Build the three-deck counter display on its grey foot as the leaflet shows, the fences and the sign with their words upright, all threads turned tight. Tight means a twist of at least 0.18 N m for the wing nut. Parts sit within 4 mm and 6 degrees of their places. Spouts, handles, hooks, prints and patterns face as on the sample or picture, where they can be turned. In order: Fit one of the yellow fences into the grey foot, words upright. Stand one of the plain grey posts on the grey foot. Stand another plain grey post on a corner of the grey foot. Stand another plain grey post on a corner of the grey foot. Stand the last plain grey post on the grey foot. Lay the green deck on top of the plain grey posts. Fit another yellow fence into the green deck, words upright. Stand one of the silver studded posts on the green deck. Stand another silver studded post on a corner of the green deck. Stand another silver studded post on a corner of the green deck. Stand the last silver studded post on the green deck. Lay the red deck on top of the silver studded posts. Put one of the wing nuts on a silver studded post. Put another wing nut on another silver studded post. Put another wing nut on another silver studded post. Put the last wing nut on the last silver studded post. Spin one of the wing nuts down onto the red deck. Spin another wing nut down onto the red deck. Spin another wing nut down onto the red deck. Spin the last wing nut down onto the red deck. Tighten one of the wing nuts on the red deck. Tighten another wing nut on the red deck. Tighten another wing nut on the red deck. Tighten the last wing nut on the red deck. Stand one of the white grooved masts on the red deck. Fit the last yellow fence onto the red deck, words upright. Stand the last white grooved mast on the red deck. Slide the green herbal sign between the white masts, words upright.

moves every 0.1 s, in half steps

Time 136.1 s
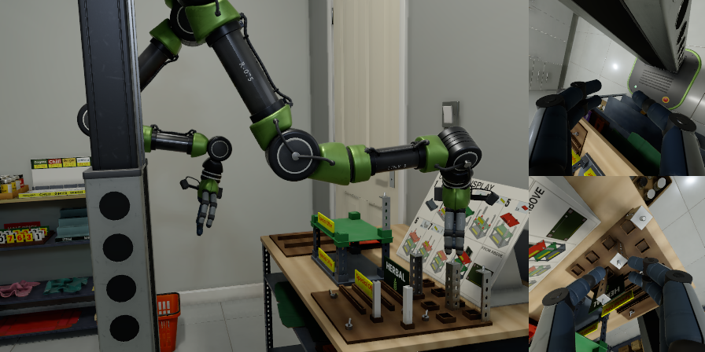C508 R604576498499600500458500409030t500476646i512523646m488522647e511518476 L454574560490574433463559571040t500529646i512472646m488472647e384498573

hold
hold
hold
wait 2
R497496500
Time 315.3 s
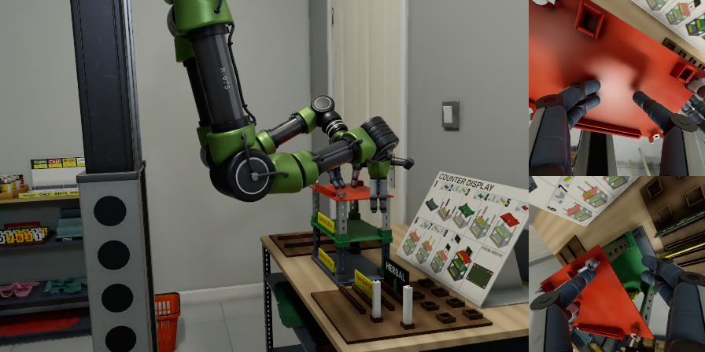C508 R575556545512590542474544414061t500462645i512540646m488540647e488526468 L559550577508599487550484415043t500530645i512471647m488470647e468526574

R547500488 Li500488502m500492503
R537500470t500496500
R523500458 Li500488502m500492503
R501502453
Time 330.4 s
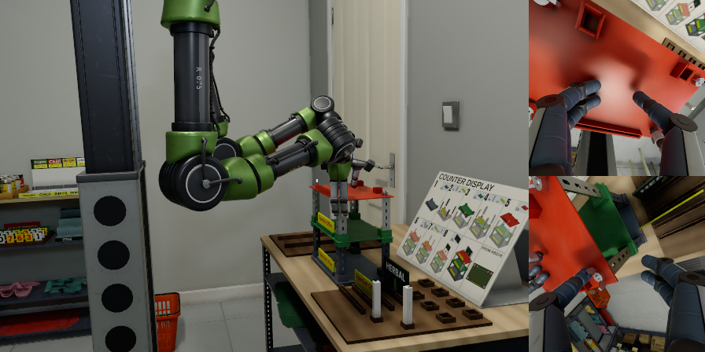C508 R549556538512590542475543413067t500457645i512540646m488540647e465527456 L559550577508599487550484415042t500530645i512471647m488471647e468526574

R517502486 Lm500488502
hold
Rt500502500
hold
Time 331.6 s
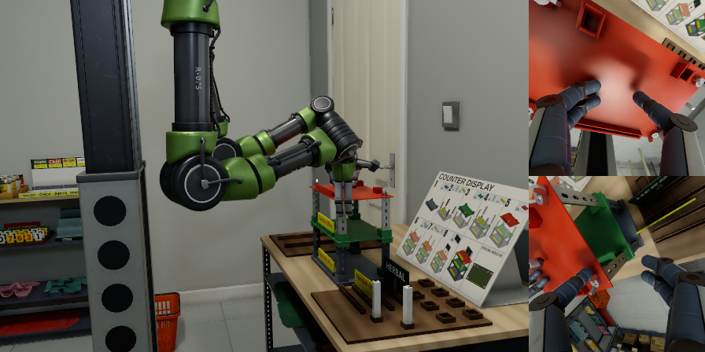C508 R551556536512590542475543414065t500458646i512540646m488540647e465527456 L558551577508599487550484415042t500530645i512471646m488471646e468526574

R500502487
R497500487
R496500488
R493500488
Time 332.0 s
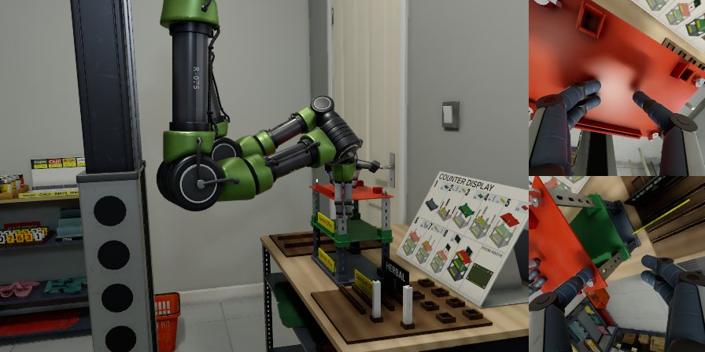C508 R550556533512590542475543414065t500458646i512540646m488540647e464527456 L558551577508599487550484415042t500530645i512471646m488471646e468526574

R491500489
R491500489t500504500
R488500492t500505500
R487500493
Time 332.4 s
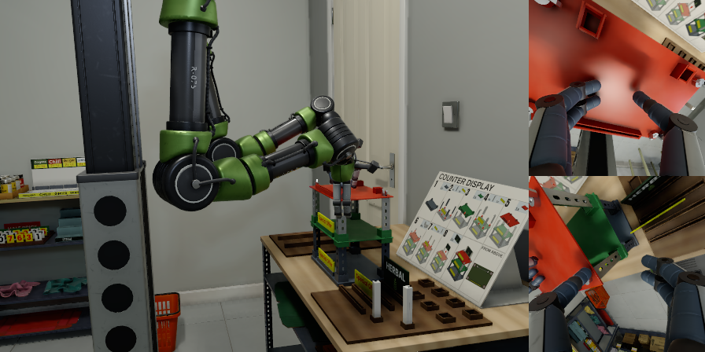C508 R549556532512590541474543414067t500456646i512540646m488540647e462526455 L558551577508599487550484415042t500530645i512471646m488471646e468526574

R485500494
R483500495t500507499
R482502497t500508499
R501500502500500500500t500509499
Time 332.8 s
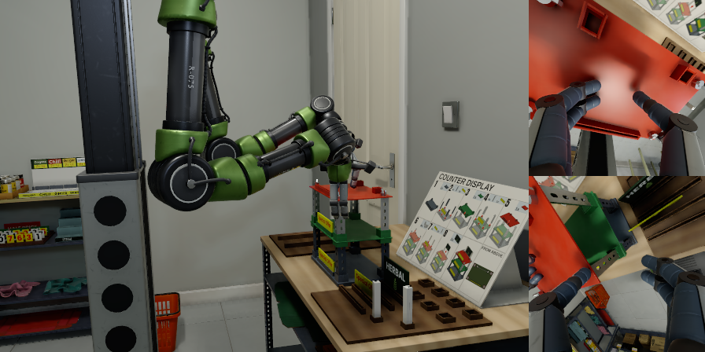C508 R547556531513590541474543414067t500457646i512540646m488540647e460526454 L558550577508599487550485415042t500530645i512471646m488471646e468526574

Rt500509499
hold
hold
hold
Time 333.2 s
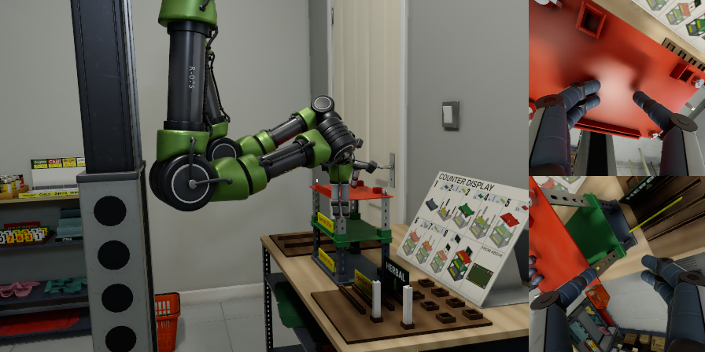C508 R548556531513590541473543414059t500465645i512540646m488540647e461526454 L559551577508599487550485415043t500530645i512471646m488470646e468526574

Rt500499500
Rt500498501
R505500503t500496501
R508500501t500495501
R513500500t500494501
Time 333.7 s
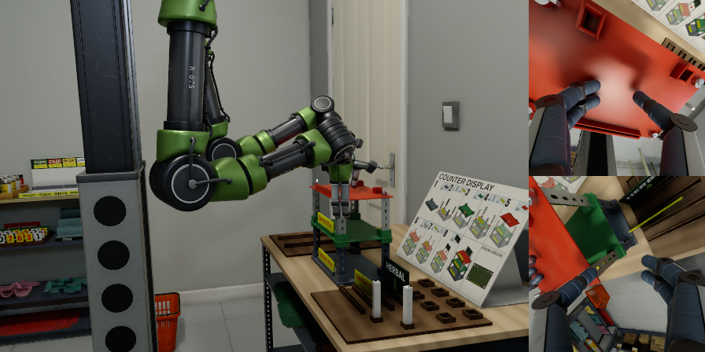C508 R548556531513590542474543414059t500464645i512540646m488540647e461526454 L559551577508599487550484415043t500530645i512471646m488470646e468526574

R514496502t500503500i500497500m500497499 L497522503i500492503
R511482501t500505500i500489500m500489500 L497508503m500488504
R508464504499498498500 L497490503
R508444517498490494500t500505500i500495500m500495500 L490464510493500498500m500488503
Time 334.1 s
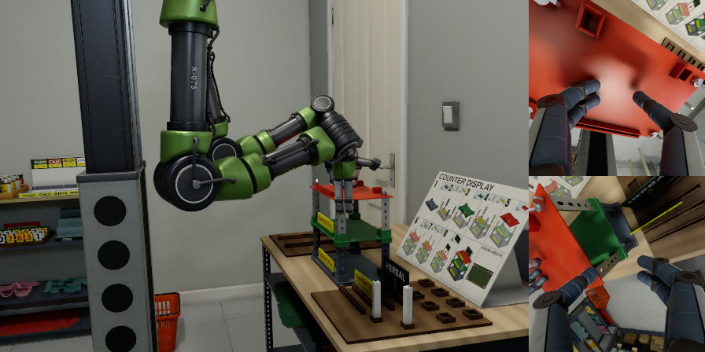C508 R550553531513590541474543414050t500466646i512533646m488533647e462527455 L559550577508599486550484415045t500530645i512468648m488469648e468526574

R512432534496478488500t500501500 L482442522492500496500t500503500i500491501m500487501
R520434569494460479500t500506499i500496500m500496499 L457438552487502493500t500511500i500492498m500491498
R529446600496444475500t500502500i500498500m500497500 L432454581480502491500t500511500i500496497m500498497
R534464624507450487500t500505499i500496500m500496500 L413484606473498486500m500502497
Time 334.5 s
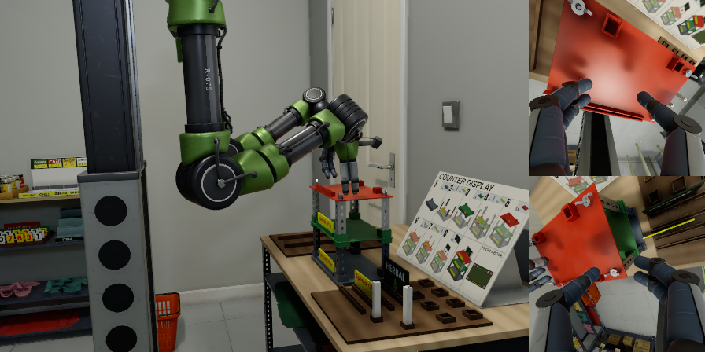C508 R554543540513590541495542409043t500470645i512530646m488529646e474527461 L553541584511597479549477416063t500538645i512459648m488456648e467526576

R534476637515468503500t500500501i500499500m500499500 L408508615469490481500i500500499
R526488638495480517500 L418538602472484481500
R519494631465480518500t500499500m500501500 L433562580476478483500
R510512605448478511500 L456570548486482488500
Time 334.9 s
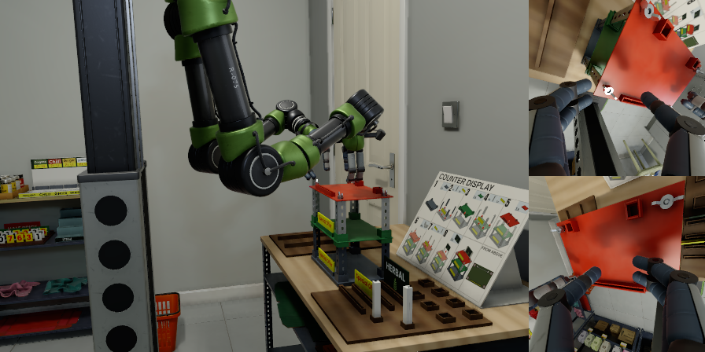C508 R558540561504590544509543410041t500470646i512529646m488528646e494524476 L541544600522591466550460424065t500541645i512459647m488459647e460527575

R504534569447480504500 L478564523
R499550534464488500500 L492542506
R498550510
R497536500
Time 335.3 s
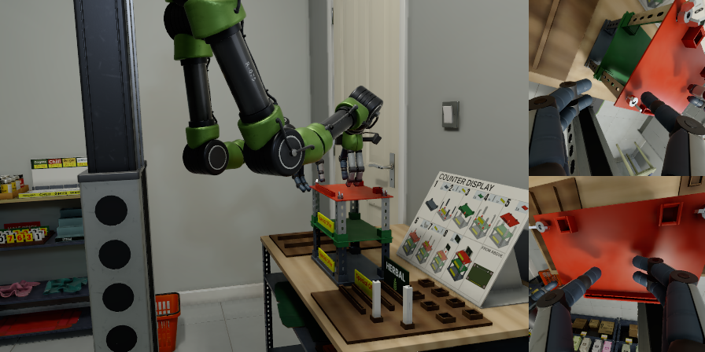C508 R559547573497599517518517403041t500470645i512529646m488529646e503518489 L538554605527589463553454429065t500541645i512459647m488459646e457527573

R498518494
hold
L499500498
hold
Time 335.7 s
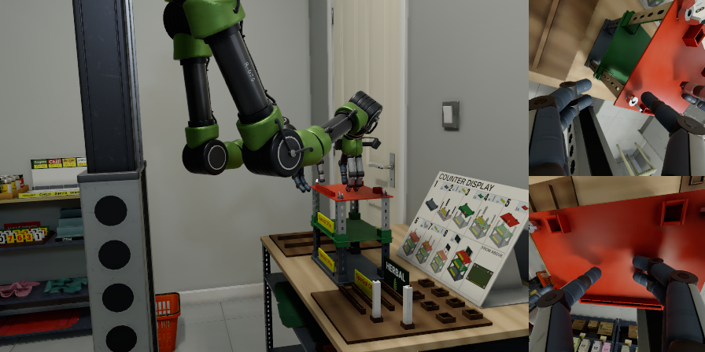C508 R559550572497599517518517403041t500470645i512529646m488529646e503518488 L537554604527589463553454429065t500541645i512459647m488459646e457527573

hold
hold
hold
R496498495
